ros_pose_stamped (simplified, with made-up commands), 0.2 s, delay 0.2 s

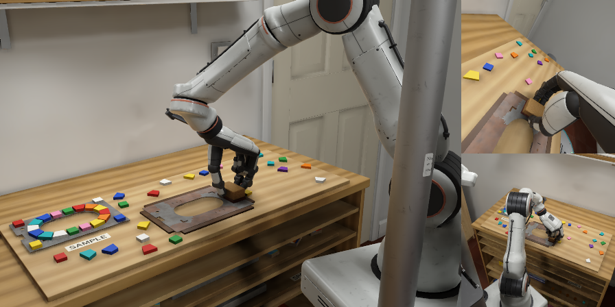R 548 192 45, 0 0 -100, 30 -95 -1, 34, tips 22 39 176, 33 94 178, 9 94 177, -15 61 80, -31 59 73. Base. Camera -537 607 550, 88 -34 -33, -36 -93 -1
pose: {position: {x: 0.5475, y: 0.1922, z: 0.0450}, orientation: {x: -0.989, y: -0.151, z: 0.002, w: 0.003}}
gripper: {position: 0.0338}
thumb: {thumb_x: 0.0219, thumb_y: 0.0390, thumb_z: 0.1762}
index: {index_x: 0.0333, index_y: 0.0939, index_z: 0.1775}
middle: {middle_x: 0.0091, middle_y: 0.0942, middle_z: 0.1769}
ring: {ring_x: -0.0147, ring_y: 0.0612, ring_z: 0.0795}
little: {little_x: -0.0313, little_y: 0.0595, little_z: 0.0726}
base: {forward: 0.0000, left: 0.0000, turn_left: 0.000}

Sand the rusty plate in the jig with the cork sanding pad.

pose: {position: {x: 0.6016, y: 0.2280, z: 0.0419}, orientation: {x: -0.988, y: -0.152, z: 0.000, w: 0.003}}
gripper: {position: 0.0192}
thumb: {thumb_x: 0.0251, thumb_y: 0.0687, thumb_z: 0.1671}
index: {index_x: 0.0317, index_y: 0.0792, index_z: 0.1735}
middle: {middle_x: 0.0085, middle_y: 0.0821, middle_z: 0.1728}
ring: {ring_x: -0.0150, ring_y: 0.0617, ring_z: 0.0791}
little: {little_x: -0.0306, little_y: 0.0594, little_z: 0.0726}
base: {forward: -0.0002, left: 0.0001, turn_left: 0.000}
